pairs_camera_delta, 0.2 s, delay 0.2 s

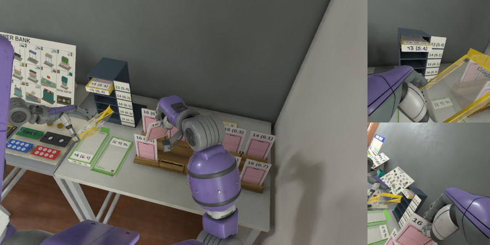R -63 -5 740, -30 34 89, -35 -91 23, 0, tips 15 37 124, 24 52 126, 7 53 125, -10 42 56. L -363 21 941, 60 68 43, -29 68 -67, 91, tips 15 9 124, 21 -97 126, 4 -97 126, -12 -97 122. Base. Camera 857, 5 -69 -72

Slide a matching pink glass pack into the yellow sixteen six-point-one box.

R: position x=-47 y=-39 z=-19 rotation rx=+16.8 ry=-21.2 rz=-13.5 grip=-1 thumb thumb_x=+1 thumb_y=+9 thumb_z=-3 index index_x=-1 index_y=-6 index_z=-2 middle middle_x=+0 middle_y=-4 middle_z=-2 ring ring_x=+0 ring_y=+0 ring_z=+0 | L: position x=+0 y=+0 z=+0 grip=-15 thumb thumb_x=+0 thumb_y=-38 thumb_z=+3 index index_x=+0 index_y=+23 index_z=+1 middle middle_x=+0 middle_y=+14 middle_z=+0 ring ring_x=+1 ring_y=+8 ring_z=+1 | base forward=+0 left=+0 turn_left=+0.0
